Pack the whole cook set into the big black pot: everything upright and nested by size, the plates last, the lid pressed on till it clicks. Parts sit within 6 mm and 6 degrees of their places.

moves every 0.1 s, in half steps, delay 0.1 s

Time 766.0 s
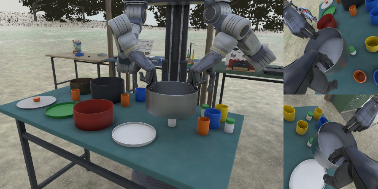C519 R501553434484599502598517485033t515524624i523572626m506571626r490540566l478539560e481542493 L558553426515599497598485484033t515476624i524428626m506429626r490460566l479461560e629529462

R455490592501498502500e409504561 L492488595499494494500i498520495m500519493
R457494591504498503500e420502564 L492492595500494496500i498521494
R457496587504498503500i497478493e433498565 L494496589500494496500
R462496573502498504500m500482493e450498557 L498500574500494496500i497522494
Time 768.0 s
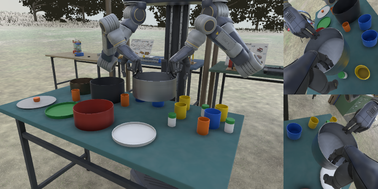C519 R485551468485599503598516484031t515524624i524570626m506570625r490540566l478539560e452544522 L540551459514599497597485482030t515476624i523431625m505431625r490460566l479461560e621538470

B490477440
L518500495 B491479446
Ri497475491 Lm500520491 B494484459
B497492476
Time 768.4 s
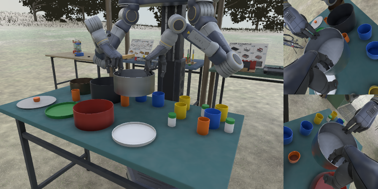C519 R463551489486599504593515467031t515524624i524570626m506570625r490540566l478539560e442544546 L517550469514599494593485466030t515476624i523431625m505431625r490460566l479461560e599538465

R487500500i496474491
B500500499
B500499498
Lm500519492 B499498495
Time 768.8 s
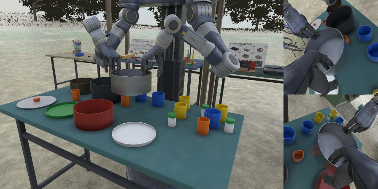C519 R462551491486599505592515465031t515524624i522570625m506569625r490540566l478539560e440544552 L515551470514599494592485463030t515476624i524431625m506431625r490460566l479461560e594538464

B499497494
Lm499519492 B499497492
B499496490
Li497523493 B498496489
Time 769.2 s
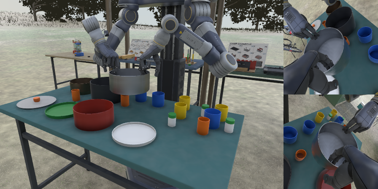C519 R459551494486599505592515463031t515524624i522570625m506569625r490540566l478539560e440544555 L512550472514599494591485461030t515476624i524431625m508431625r490460566l479461560e591538464

B498495488
Rm500482493 B498495487
Ri499474491 B498494486
B498494485
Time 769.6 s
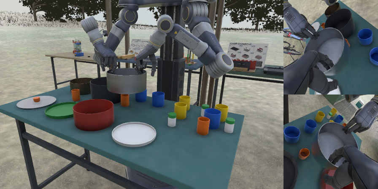C519 R456551498486599506590515460031t515524624i522570625m506569625r490540566l478539560e439544560 L507551475513599493589485458030t515476624i524431626m507431625r490460566l479461560e587538463

B498494484
B497494483
Ri496474490m499482493 B497494483
Li497523492m498518492 B498493483
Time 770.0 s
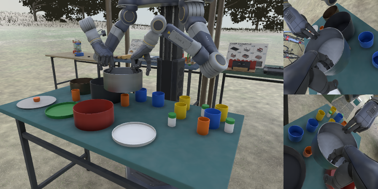C519 R451551505487599507588515455030t515524624i525570625m507569625r490540566l478539560e437544567 L502551479513599493587485453030t515476624i524431626m507431625r490460566l479461560e581538463

Lm498518493 B498493483
B497493482
Lm498519493 B497494483
Ri495474491 B498494483
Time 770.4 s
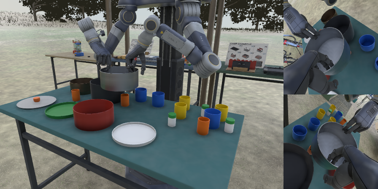C519 R447551512487599507585515450030t515524624i526569625m507568625r490540566l478539560e436544575 L496551483513599492585485449031t515476624i524430626m506430625r490460566l479461560e574538464

B498494484
Rm498484494 B498494485
Ri494474491 B498494486
B498495486
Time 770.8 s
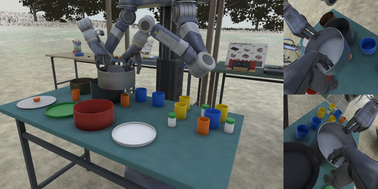C519 R443551518487599508583515446030t515524624i526569625m507569625r490540566l478539560e436544582 L491551487512599491582485445031t515476624i523430625m505430625r490460566l479461560e568538464

B498495487
B498496489
B499496491
B499497492
